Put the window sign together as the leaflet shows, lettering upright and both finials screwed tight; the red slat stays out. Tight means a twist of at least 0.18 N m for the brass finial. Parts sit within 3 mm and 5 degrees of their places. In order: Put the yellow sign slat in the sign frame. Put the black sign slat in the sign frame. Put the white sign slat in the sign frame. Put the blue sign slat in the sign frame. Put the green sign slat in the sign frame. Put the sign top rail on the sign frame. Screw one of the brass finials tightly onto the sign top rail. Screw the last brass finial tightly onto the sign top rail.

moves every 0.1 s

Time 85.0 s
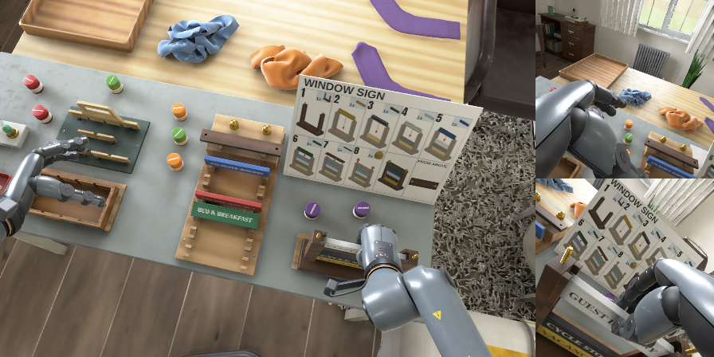C570 R551710290502600508522492597007t517534624i524558625m506558625r487542557e574631185 L424661315568567530542498409096t517513622i529394623m506393625r482393621e342677231

R500541500e505506520
R500534500e504504518
R500525499
R500515499
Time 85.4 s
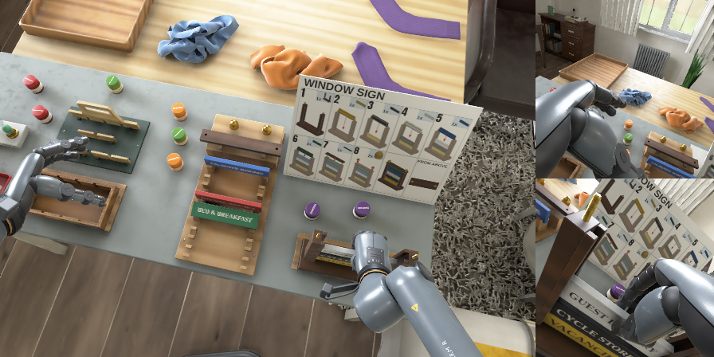C570 R551723291502600508522491597007t517534624i524558625m506558625r487542557e576633192 L424661315568567530542498409096t517513622i529394623m506393625r482393621e342677231

R500509499
R500504500
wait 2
Rt502513496i499494498m500494497r500501500
R500501500t501505499i500498499m500498499
Rt500499500i500501500m500501500r500499500
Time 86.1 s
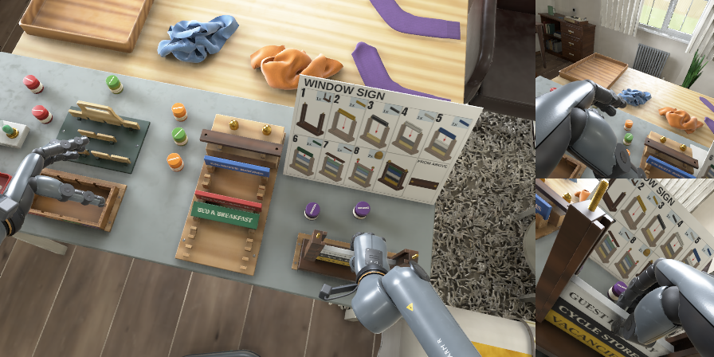C570 R551725291502600509522491597008t517534624i525558625m506558625r486542557e576633193 L424661315568567530542498409096t517513622i529394623m506393625r482393621e342677231

R500500500t500499500i500501500m500501500r500499500
R500499500t500498500i500502500m500502500
R500497500t500498500i500502500m500502500
R500492500t500495500i501505500m500506500r500500502
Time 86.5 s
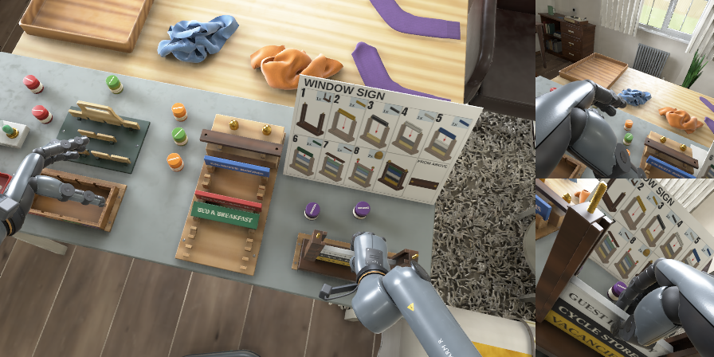C570 R551724291502600508522491597013t517531624i525561625m506561625r487541557e576633193 L424661315568567530542498409096t517513622i529394623m506393625r482393621e342677231

R500485500t500494500i501507500m500507500r500499505
R500471500r500498506
R500459500t500498499m500503499r500499506
R500450500r500500505e495499476
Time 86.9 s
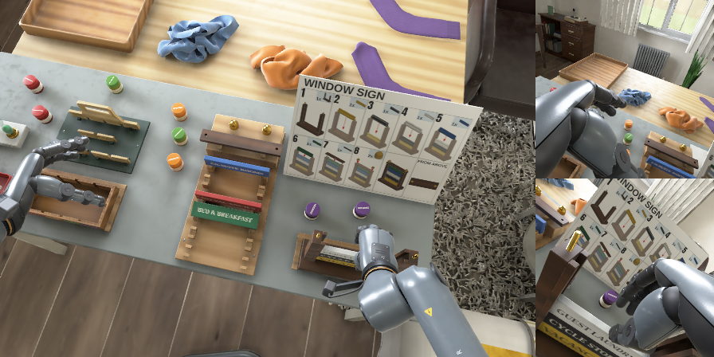C570 R551710291502600509522491597024t517526624i525567625m506567625r487540563e575631187 L424661315568567530542498409096t517513622i529394623m506393625r482393621e342677231

R499447501e496502480
R493448506r500500502e499502492
R485454514r500500501e503501509
R473470525500500500500r500500501
